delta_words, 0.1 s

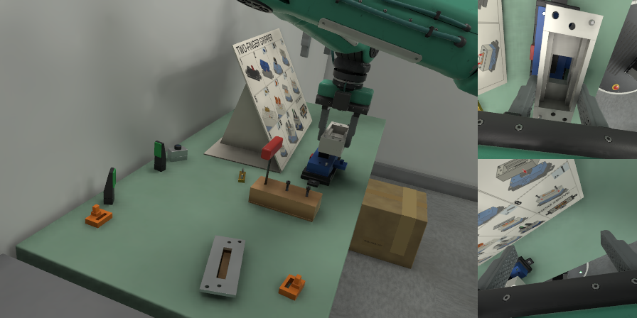R 240 188 1204, 0 100 0, 67 0 74, 110. L 253 322 888, -1 100 0, 93 1 -38, 50. Camera 1217, 5 41 91, 99 -12 0

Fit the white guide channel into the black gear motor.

R right 0 L left 3 down 2 away 1 close 10
